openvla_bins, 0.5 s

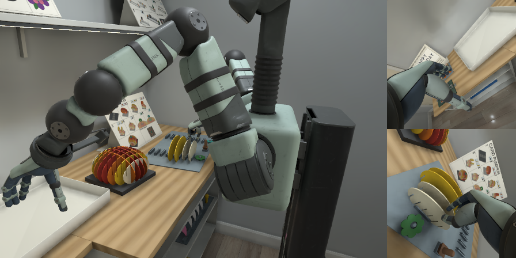R 3 52 1416, 0 89 46, -97 -12 23, 4, tips 13 27 104, 13 51 105, 6 36 62, -8 34 55. L -293 139 524, -4 95 31, 96 12 -24, 81, tips 13 10 103, 18 -89 104, 3 -89 105, -11 -90 102. Base. Camera 607, 4 -95 -31

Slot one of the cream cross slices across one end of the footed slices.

127 136 130 128 128 128 11 128 129 128 128 128 128 128 128 128 128 128 128 128 128 128 128 128 128 255 128 128 128 128 128 128 128 128 128 128 128 128 128 128 128
